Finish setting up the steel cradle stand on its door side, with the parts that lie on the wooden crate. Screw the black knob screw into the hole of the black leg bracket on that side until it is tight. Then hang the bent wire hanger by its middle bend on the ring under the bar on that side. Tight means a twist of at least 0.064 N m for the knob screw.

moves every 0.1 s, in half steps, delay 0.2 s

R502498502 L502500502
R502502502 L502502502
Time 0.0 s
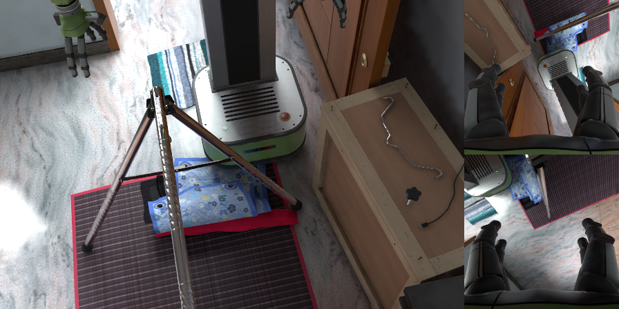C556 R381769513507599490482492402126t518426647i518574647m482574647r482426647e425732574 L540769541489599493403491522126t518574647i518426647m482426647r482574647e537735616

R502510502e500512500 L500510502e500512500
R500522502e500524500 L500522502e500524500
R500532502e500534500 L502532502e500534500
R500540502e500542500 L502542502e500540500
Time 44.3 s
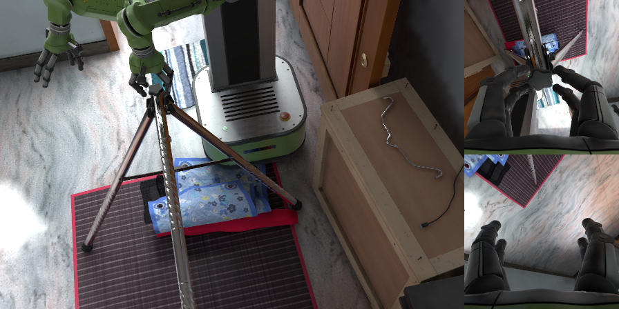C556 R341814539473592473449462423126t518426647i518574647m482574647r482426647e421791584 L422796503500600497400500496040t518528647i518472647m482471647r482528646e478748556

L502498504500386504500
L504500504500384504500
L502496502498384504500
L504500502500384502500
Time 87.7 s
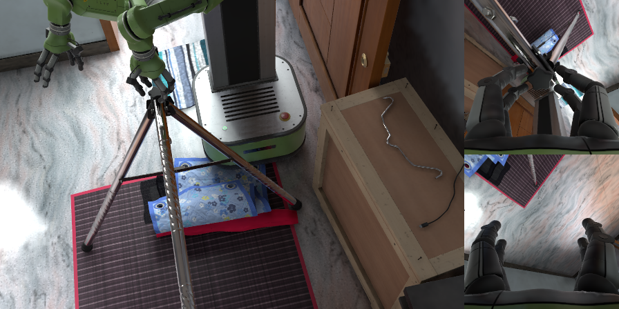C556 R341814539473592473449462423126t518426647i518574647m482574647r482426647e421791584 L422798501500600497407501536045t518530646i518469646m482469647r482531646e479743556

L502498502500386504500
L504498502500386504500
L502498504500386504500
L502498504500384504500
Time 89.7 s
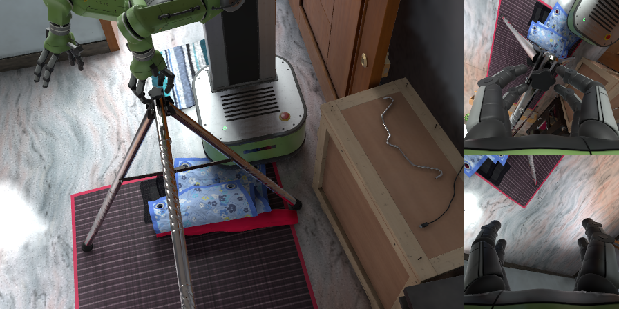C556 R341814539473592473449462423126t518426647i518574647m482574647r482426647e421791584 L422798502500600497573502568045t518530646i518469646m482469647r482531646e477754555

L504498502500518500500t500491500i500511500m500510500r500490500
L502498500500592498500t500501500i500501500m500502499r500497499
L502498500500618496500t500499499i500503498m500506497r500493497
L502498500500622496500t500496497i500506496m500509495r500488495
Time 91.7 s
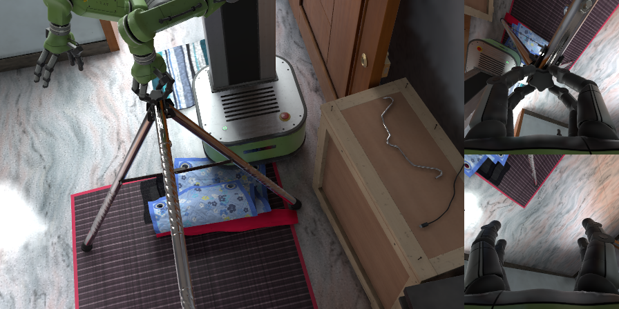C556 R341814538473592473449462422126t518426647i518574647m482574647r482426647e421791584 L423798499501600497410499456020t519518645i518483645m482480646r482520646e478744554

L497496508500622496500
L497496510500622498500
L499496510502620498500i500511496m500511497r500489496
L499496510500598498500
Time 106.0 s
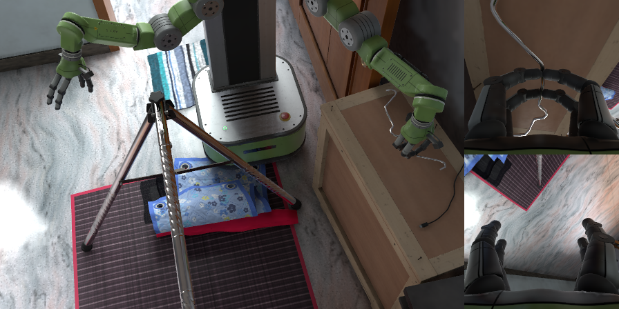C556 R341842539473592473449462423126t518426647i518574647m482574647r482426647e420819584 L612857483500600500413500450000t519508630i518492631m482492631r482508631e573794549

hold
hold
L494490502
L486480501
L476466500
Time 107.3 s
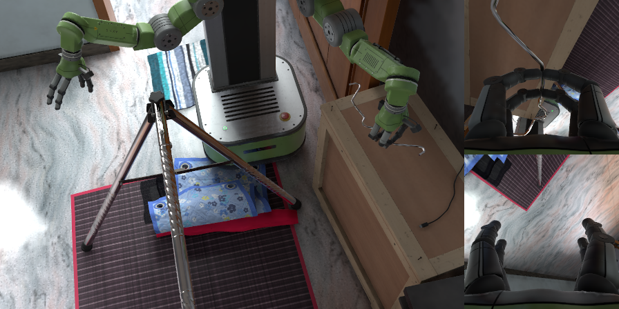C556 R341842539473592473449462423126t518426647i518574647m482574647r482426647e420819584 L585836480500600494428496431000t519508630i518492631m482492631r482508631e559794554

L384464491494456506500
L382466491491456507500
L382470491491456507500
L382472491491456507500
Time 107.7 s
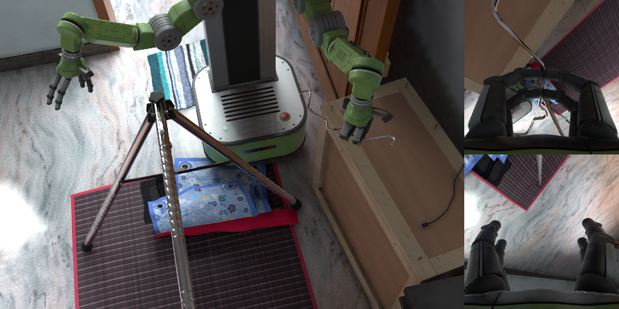C556 R341842539473592473449462422126t518426647i518574647m482574647r482426647e420819584 L560829477500599487454489412000t519508630i518492631m482492631r482508631e547797555

Re500502500 L385474489493456510500e450498498
L385474489491456509500e450496496
L384476491491456511500
L384480491491458511500
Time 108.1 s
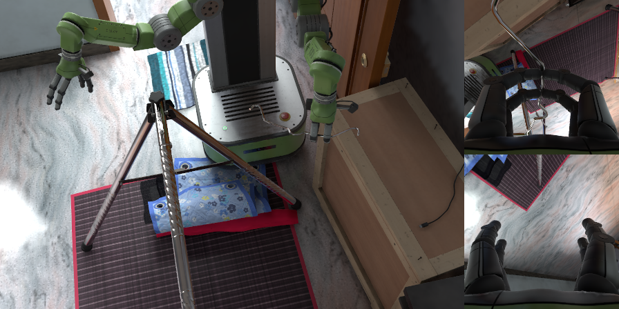C556 R341842539473592473449462422126t518426647i518574647m482574647r482426647e420820583 L535823474500598481486481403000t519508630i518492631m482492631r482508631e536797555

L386480491491460511500
L394484492493464511500
L406488493493472510500
L422492494496482506500
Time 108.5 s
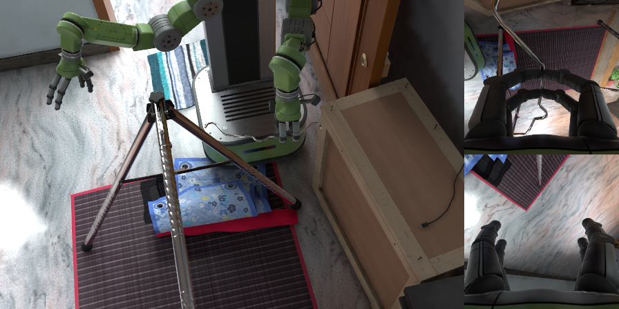C556 R340842539473592473449462422126t518426647i518574647m482574647r482426647e420820583 L510820472500597475517475405000t519508630i518492631m482492631r482508631e525799553

L434494497498488504500
L448496498498494504500
L462498499
L474498500
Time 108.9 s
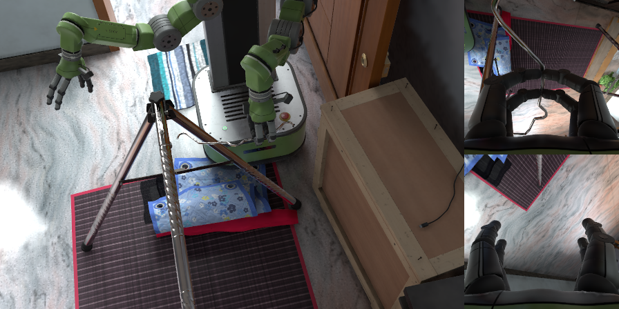C556 R340842539473592473449462422126t518426647i518574647m482574647r482426647e420820583 L495819471500596473527474407000t519508630i518492631m482492631r482508631e517798551

L484498501
L494496502t500489493m500521482
hold
hold
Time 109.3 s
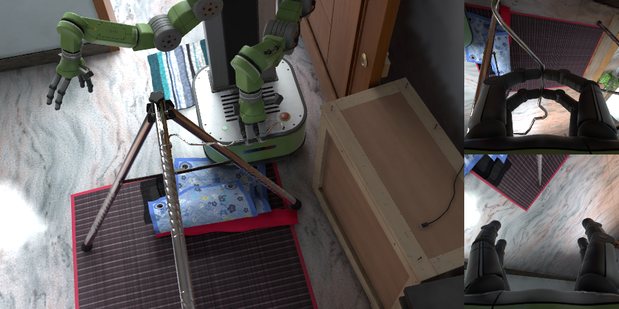C556 R341842539473592473449462423126t518426647i518574647m482574647r482426647e420820583 L491819470499596472527473407000t519508630i518492631m482492631r482508631e515798550

hold
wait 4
L502496498
L501494492
L499492484502500502500
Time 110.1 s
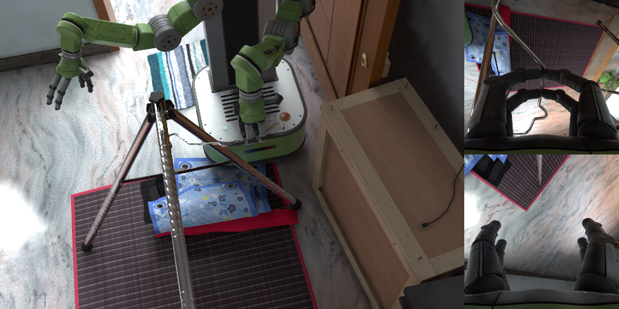C556 R341842539473592473449462423126t518426647i518574647m482574647r482426647e420820583 L491819470499596472527473407000t519508630i518492631m482492631r482508631e515797550

L500488478504500502500
L500488474504500500500
L498488474502500500500
L498488476
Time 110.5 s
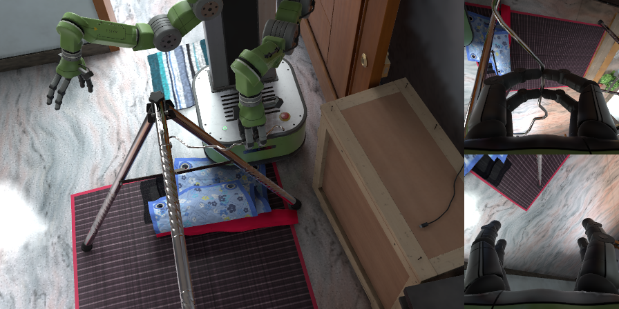C556 R341842539473592473449462423126t518426647i518574647m482574647r482426647e420820583 L491817465499597475527476407000t519508630i518492631m482492631r482508631e514793545

R502498502 L498486478
L496488480
L493490481
L489492485
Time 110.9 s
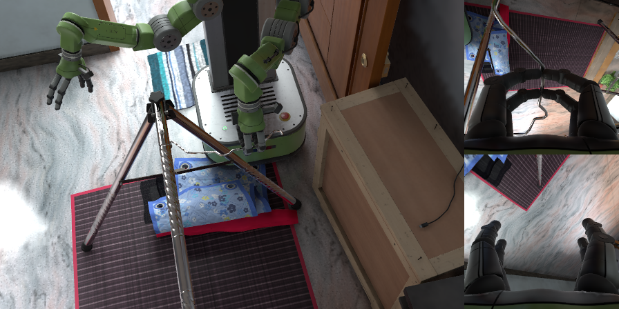C556 R341842539473592473449462423126t518426647i518574647m482574647r482426647e420820583 L490815460499597475527477407000t519508630i518492631m482492631r482508631e514789542

L485494491
L482496501
L479500512
L476504522
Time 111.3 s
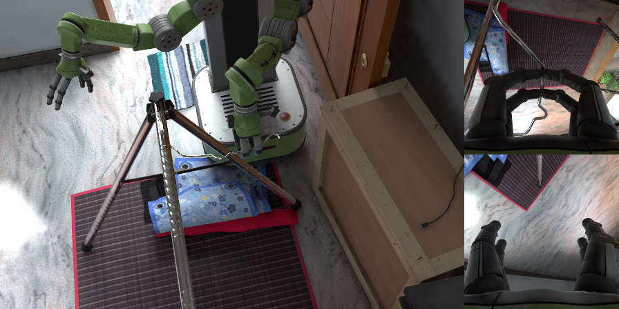C556 R341842539473592473449462422126t518426647i518574647m482574647r482426647e420820584 L487814457499597475527476407000t519508630i518492631m482492631r482508631e511785539

L476506530500498502500
L477510534500496500500
L477510536
L477510538500498500500
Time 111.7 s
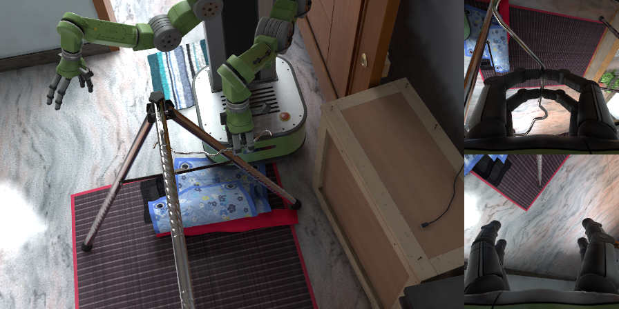C556 R341842539473592473449462422126t518426647i518574647m482574647r482426647e420820584 L482816462499597475528476407000t519508630i518492631m482492631r482508631e510787542

L475510538
L475508534498496500500
L474508530494496500500
L470508524482498499500
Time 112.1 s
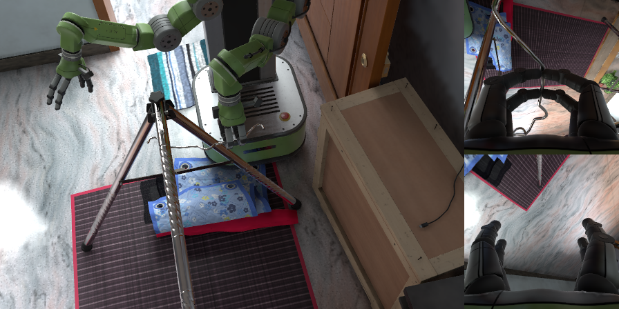C556 R341842539473592473449462422126t518426647i518574647m482574647r482426647e420820583 L476819470500597474530475408000t519508630i518492631m482492631r482508631e506794548

L467504517472498496500
L465502513464498495500
L463502509460498495500t500490494m500522481
L461506505460498495500
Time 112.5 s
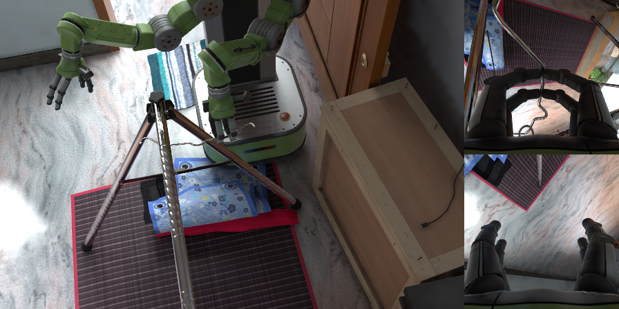C556 R341842539473592473449462422126t518426647i518574647m482574647r482426647e420820583 L470820473503592460531461413000t519508630i518492631m482492631r482508631e504800554

L462506503460502495500
L460508499458506495500
L460508495458506497500
L462508495464508497500
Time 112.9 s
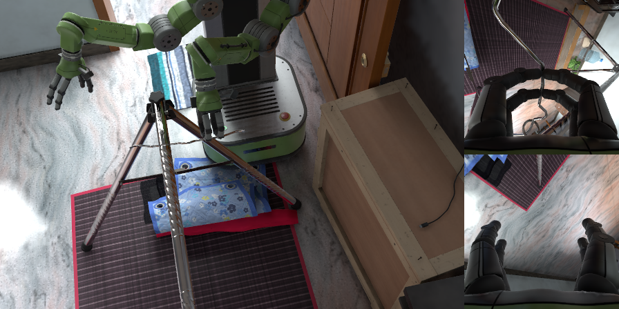C556 R341842539473592473449462422126t518426647i518574647m482574647r482426647e420820583 L460821473506573432528434431000t519508630i518492631m482492631r482508631e500814566

L466510497468508498500
L474514500476506498500
L480518502484504499500
L482516505490504501500
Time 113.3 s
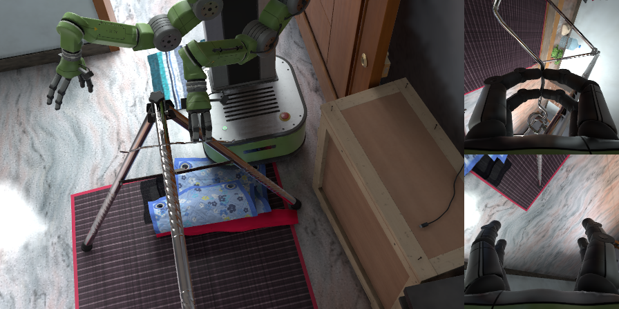C556 R341842539473592473449462422126t518426647i518574647m482574647r482426647e420820583 L453823471504556417523419446000t519508630i518492631m482492630r482508631e500821573

L484516505492504501500
L488514505
L490510503496502500500
L492506501
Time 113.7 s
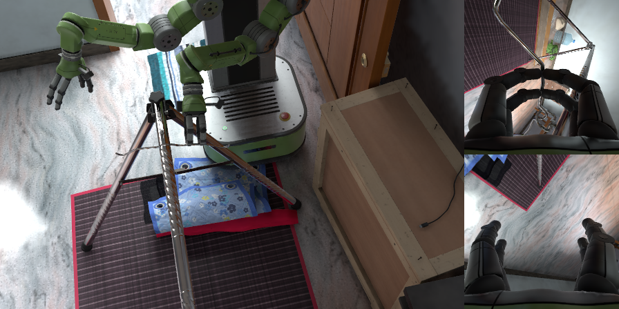C556 R341842539473592473449462423126t518426647i518574647m482574647r482426647e420820583 L449827472502551414522416450000t519508630i518492631m482492630r482508631e500823575

L494504502498500500500
hold
hold
hold
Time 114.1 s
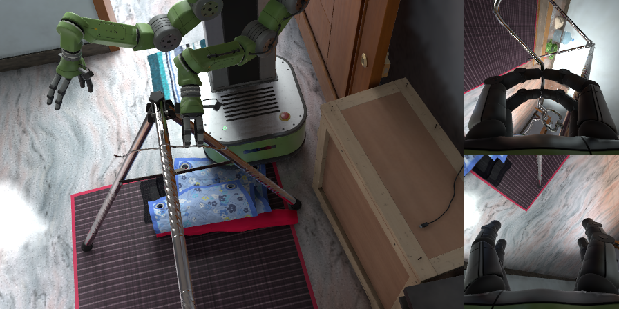C556 R341842539473592473449462423126t518426647i518574647m482574647r482426647e420820583 L448828471502550413521415452000t519508630i518492631m482492630r482508631e499824575

L502498502t500495497i500511493m500512491r500489493
Lt500500499i500501500m500501500r500499500
Lt500501500i500499500m500499500r500501500
Lt500502500i500498500m500498500r500501500
Lt500502500i500497500m500498500r500502500
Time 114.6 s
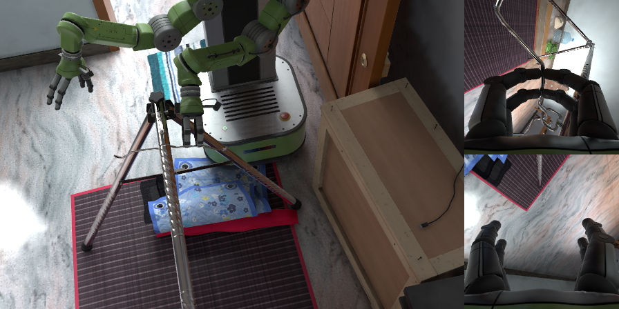C556 R341842539473592473449462423126t518426647i518574647m482574647r482426647e420820583 L448828472502550413522415452001t519509630i518492631m482491631r482509631e499824575

Lt500503500i500497500m500497500r500503500
Lt500508500i500491500m500492500r500509500
Li500491500m500492500r500509500
hold
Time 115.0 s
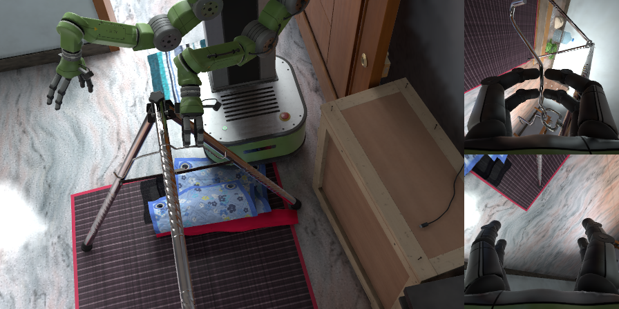C556 R341842539473592473449462423126t518426647i518574647m482574647r482426647e420820583 L448828472502550413522415452010t519513630i518488631m482487631r482513631e499824575

Lt500502500m500497500
hold
hold
L502496504t500504500i500496499m500496499r500504499
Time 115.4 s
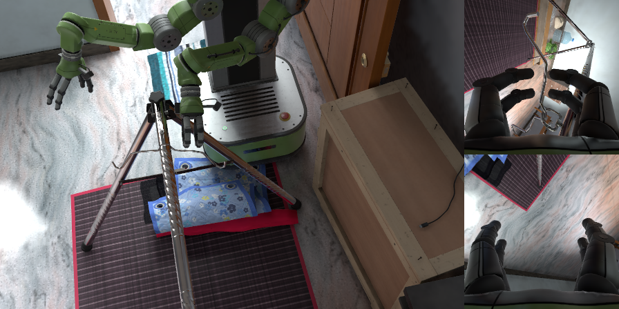C556 R341842539473592473449462423126t518426647i518574647m482574647r482426647e420820583 L448828472502550413522415452022t519519630i518481631m482482631r482519631e499824575

L503494508t500507501i500494500m500493500r500506500
L507488517
L510482527t500503500i500497500
L515468535
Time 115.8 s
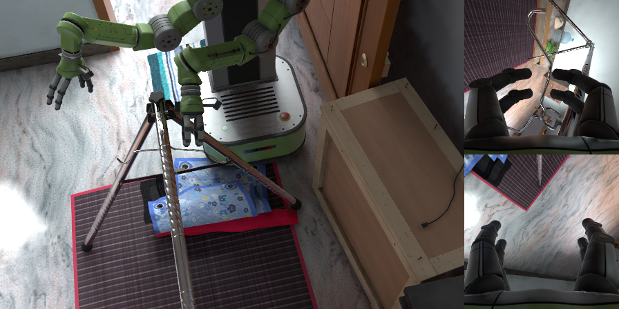C556 R341842539473592473449462422126t518426647i518574647m482574647r482426647e420820583 L448827473502550413522415452033t519525631i518476631m482476631r482524631e500824576

L519450546r500501500
L522432552
L524418556
L524414554
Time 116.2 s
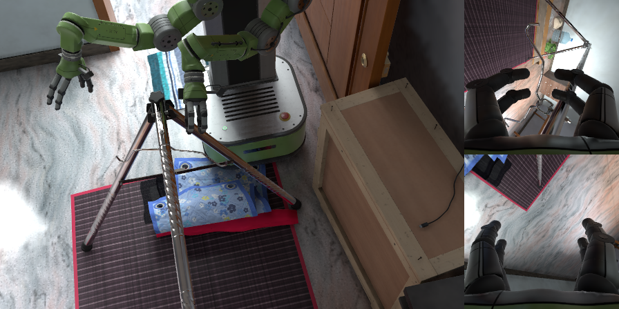C556 R341842539473592473449462422126t518426647i518574647m482574647r482426647e420820583 L452817482501550413522415452034t519525631i518475631m482475631r482525631e502825580

L522420550
L519436538
L514454527
L507474517
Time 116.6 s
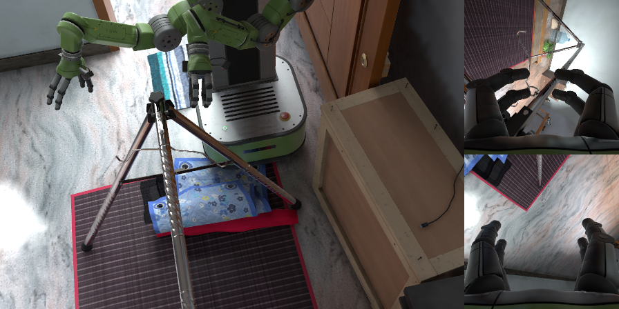C556 R341842539473592473449462423126t518426647i518574647m482574647r482426647e420820583 L456803491501550413522415452034t519525631i518475631m482475631r482526631e501823582

L504488506
L502496502
hold
hold
